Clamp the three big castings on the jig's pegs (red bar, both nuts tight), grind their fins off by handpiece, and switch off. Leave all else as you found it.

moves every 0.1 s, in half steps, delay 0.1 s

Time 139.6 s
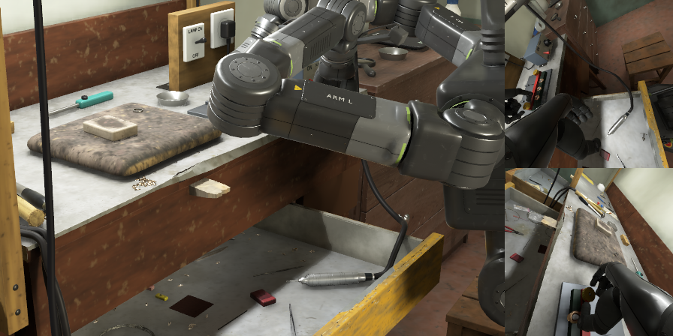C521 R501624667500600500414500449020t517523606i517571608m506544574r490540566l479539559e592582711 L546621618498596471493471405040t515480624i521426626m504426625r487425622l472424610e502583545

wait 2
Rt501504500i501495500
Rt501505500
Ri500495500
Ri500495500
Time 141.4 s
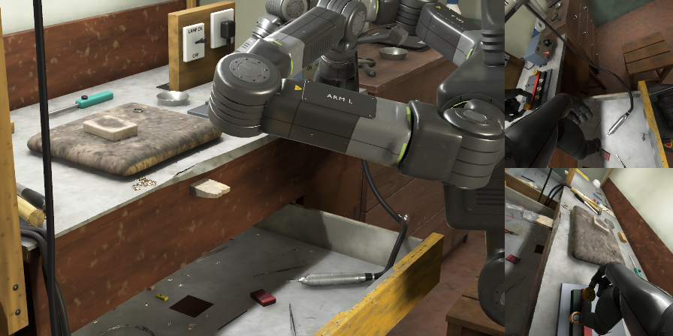C521 R501624667500600500409500458011t516528607i518564608m507544567r490540559l479540554e593580711 L546621618498596471493471405040t515480624i521426626m504426625r487425622l472424610e502583545

R504500498499578502500m500500497l500501498
R502500497502578501500e482456471
R502498497502568501500t506522488m500501498r500501499l500501499
R503498495502540501500
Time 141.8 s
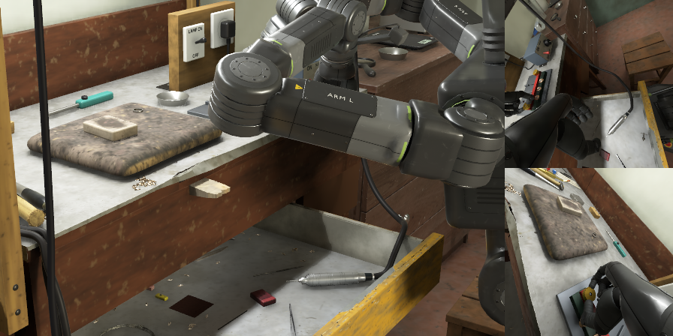C521 R501624667500600500400500508010t513529606i518563608m507544564r490541557l478541552e593572707 L546621618498596471493471405040t515480624i521426626m504426625r487425622l472424610e503583545

hold
R502498497t508522488r499502499
hold
R502498497500502500500
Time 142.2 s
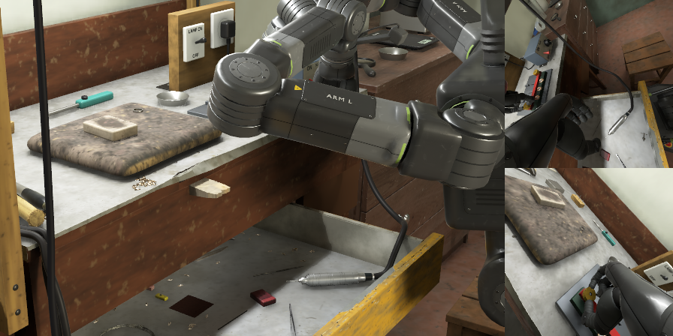C521 R501624667499600500403499525010t513529607i518564608m507545563r490542556l478542551e591569705 L546621618498596471493471405040t515480624i521426626m504426625r487425622l472424610e502583545

R502500497500520500500
R500500496500546500500e475478472
R500498496500564500500
R500498496500566500500
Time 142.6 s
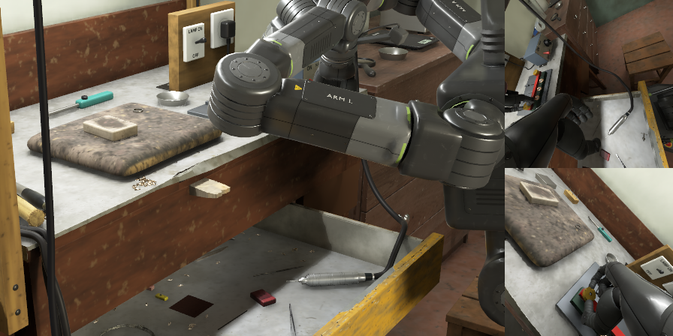C521 R501624667500600500407500537010t513529607i518564608m507545563r490543556l478542551e589567703 L546621618498596471493471405040t515480624i521426626m504426625r487425622l472424610e502583545

R500498496500548500500
hold
Rt511522487
hold
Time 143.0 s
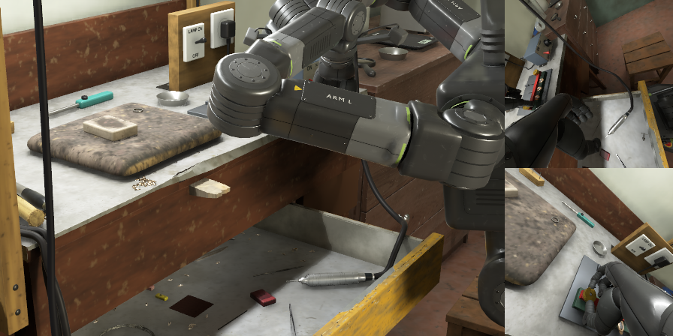C521 R501624667500600500424500565010t511530607i518563608m507545563r490543556l478542551e584564697 L546621618498596471493471405040t515480624i521426626m504426625r487425622l472424610e502583545

hold
Rt507514493i502485492 L508540498502494501500
Rt501502499i500497499 L514582496503488499500
Rt500499500i501500500 L517614494504484500500e491554495
